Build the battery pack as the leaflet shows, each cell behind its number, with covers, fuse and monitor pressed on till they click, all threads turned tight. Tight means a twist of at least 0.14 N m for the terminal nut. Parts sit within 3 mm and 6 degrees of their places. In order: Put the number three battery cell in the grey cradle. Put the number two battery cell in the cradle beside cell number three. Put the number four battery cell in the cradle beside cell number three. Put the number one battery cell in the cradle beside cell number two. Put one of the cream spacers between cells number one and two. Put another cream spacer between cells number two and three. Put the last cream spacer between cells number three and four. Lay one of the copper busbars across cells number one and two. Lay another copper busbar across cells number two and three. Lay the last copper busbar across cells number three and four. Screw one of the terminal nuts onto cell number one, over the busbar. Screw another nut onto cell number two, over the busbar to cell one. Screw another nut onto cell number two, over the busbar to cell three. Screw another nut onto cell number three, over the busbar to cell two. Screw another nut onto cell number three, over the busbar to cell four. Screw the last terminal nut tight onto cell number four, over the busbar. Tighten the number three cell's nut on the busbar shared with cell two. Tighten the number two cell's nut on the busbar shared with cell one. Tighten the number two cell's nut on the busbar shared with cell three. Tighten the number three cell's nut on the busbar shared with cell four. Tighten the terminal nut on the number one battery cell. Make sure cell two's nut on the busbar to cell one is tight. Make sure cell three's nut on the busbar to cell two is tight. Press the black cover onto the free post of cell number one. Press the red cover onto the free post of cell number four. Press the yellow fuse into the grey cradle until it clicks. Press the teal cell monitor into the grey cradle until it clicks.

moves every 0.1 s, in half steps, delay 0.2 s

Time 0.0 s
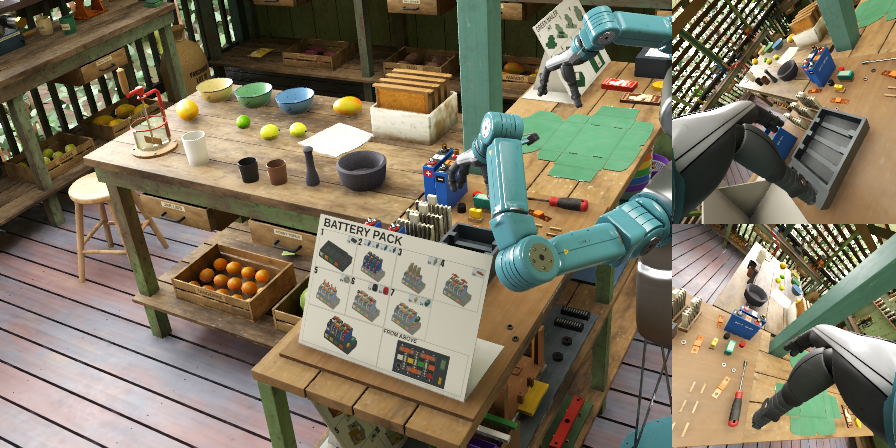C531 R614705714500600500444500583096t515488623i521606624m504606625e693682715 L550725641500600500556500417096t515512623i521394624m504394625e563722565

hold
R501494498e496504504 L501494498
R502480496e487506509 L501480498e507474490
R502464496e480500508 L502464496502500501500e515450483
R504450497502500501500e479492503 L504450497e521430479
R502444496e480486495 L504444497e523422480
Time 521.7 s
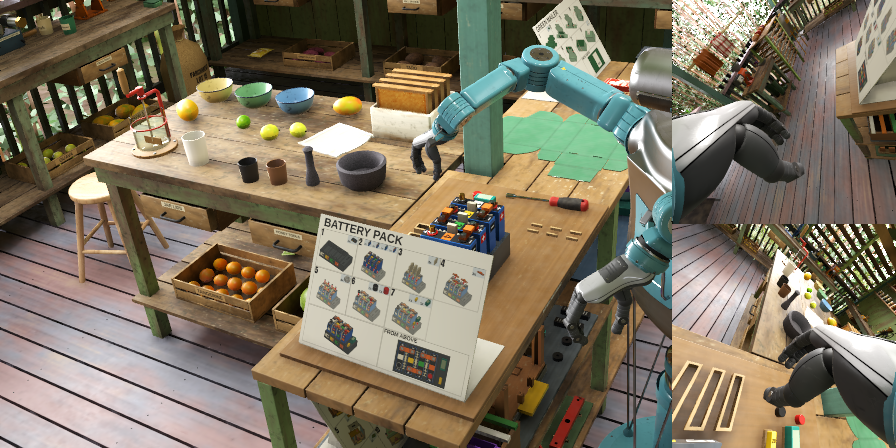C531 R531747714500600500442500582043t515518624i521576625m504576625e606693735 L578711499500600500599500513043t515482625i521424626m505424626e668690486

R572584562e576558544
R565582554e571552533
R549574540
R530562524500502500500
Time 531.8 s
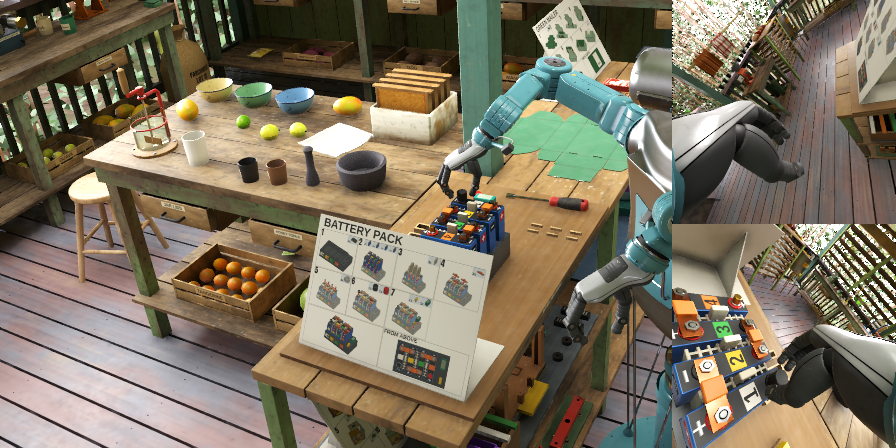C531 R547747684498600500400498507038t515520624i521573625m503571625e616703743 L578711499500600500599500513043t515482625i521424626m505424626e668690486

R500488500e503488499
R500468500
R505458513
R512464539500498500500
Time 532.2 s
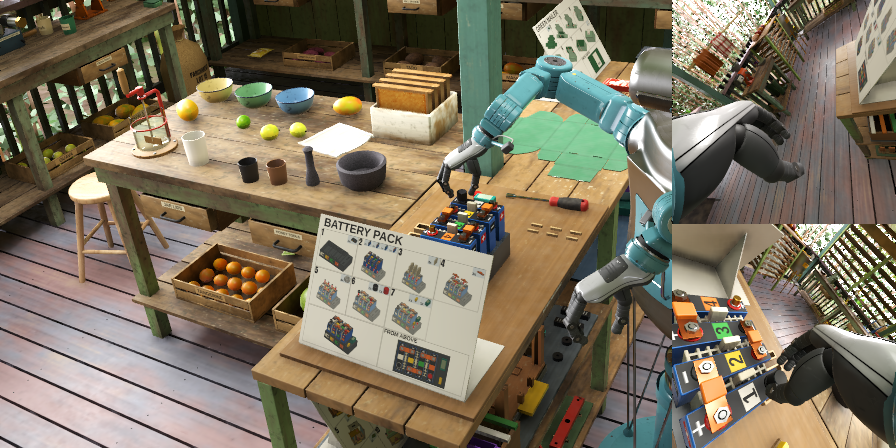C531 R547746684498600500400498507034t515522624i521571626m504571625e616703743 L578711499500600500599500513043t515482625i521424626m505424626e668690486

R521490571500496500500
R528526597501494498500
R533554610501494498500
R533562613501494498500
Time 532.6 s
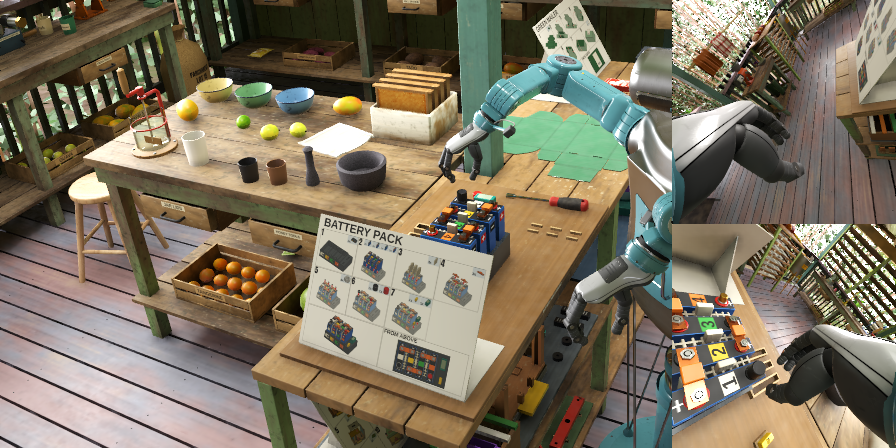C531 R550741694498600499400498505034t515522624i521571626m504571625e622704747 L578711499500600500599500513043t515482625i521424626m505424626e668690486

R533564613501494498500
R533564613501494498500e590548507
R533564614501494498500e582546501
R533562613500492500500
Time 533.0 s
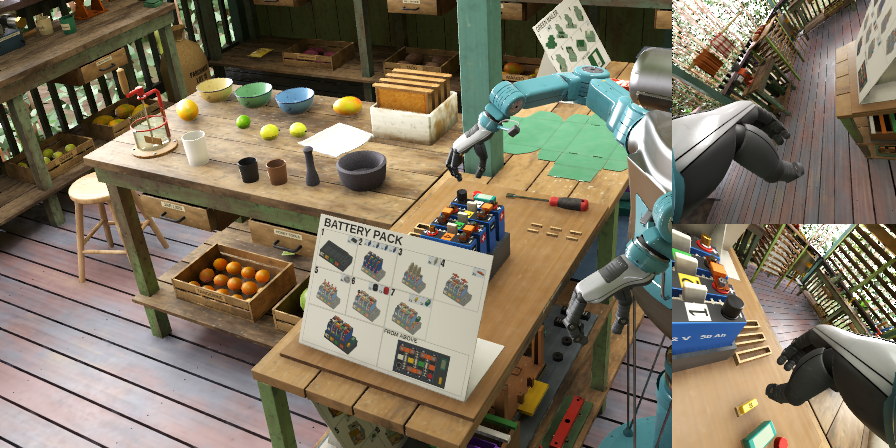C531 R557754718499600500400499500034t515522624i521571626m504571625e643716752 L578711499500600500599500513043t515482625i521424626m505424626e668690486

R532564607
R530566597503494499500
R521564575e525516495
R513558546
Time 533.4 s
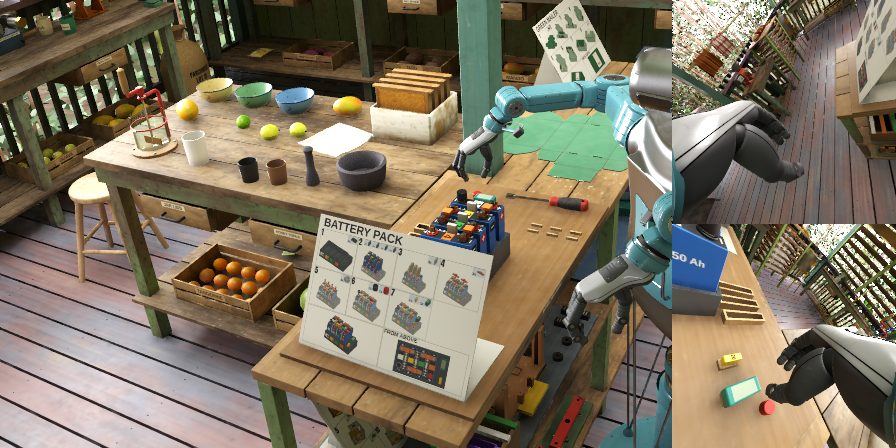C531 R564767740499600499400499496034t515522624i521571626m504571625e658723752 L578711499500600500599500513043t515482625i521424626m505424626e668690486

R505540521
R504520506
hold
hold
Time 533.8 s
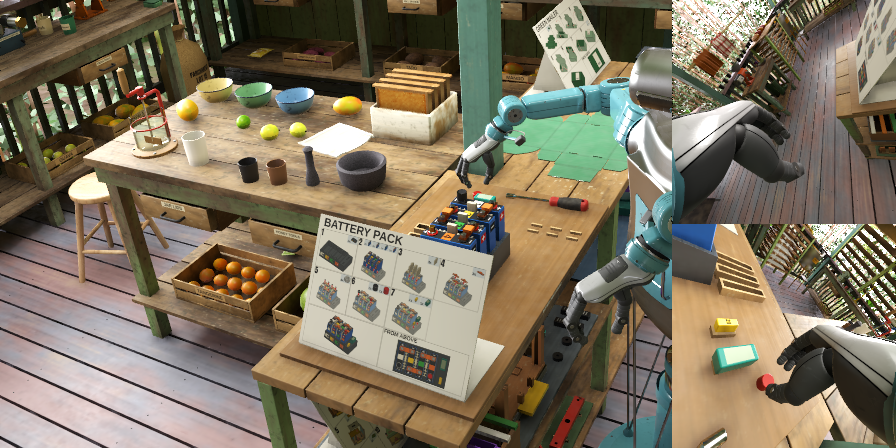C531 R566777749500600500400500494034t515522624i521571626m504571625e662726751 L578711499500600500599500513043t515482625i521424626m505424626e668690486

hold
hold
R497512501500498500500t500497500i500503500m500503500
R496526500t500496500i500504500m500504500
R496534498t500497500i500503500
